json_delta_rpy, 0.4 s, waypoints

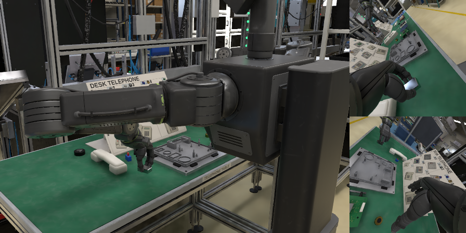R 479 -324 172, -1 0 -100, 50 87 0, 81, tips 13 -10 103, 18 89 104, 3 90 105, -11 90 102, -24 88 86. L 366 116 49, 0 0 -100, -28 96 0, 19, tips 13 -23 104, 21 -54 105, 6 -55 105, -8 -34 49, -18 -33 45. Base. Camera -361 742 506, 66 -69 -29, -72 -69 0

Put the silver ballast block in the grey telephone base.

{"right": {"position": {"x": -0.1, "y": -0.2, "z": 0.0}, "thumb": {"thumb_x": -0.1, "thumb_y": 0.1, "thumb_z": 0.0}, "index": {"index_x": 0.1, "index_y": -0.1, "index_z": 0.0}, "middle": {"middle_x": 0.0, "middle_y": -0.1, "middle_z": 0.0}, "ring": {"ring_x": 0.0, "ring_y": -0.2, "ring_z": 0.1}, "little": {"little_x": 0.0, "little_y": -0.1, "little_z": 0.1}}, "left": {"position": {"x": -0.7, "y": -0.5, "z": 7.9}, "rotation": {"roll": 0.0, "pitch": 0.1, "yaw": -0.1}, "grip": 0.05, "thumb": {"thumb_x": 2.0, "thumb_y": -17.3, "thumb_z": -5.5}, "index": {"index_x": -1.5, "index_y": 8.9, "index_z": -2.8}, "middle": {"middle_x": -0.6, "middle_y": 7.9, "middle_z": -2.9}, "ring": {"ring_x": 0.0, "ring_y": -1.0, "ring_z": -1.8}, "little": {"little_x": 0.0, "little_y": -1.0, "little_z": -1.8}}, "base": {"forward": -0.1, "left": 0.0, "turn_left": 0.0}}
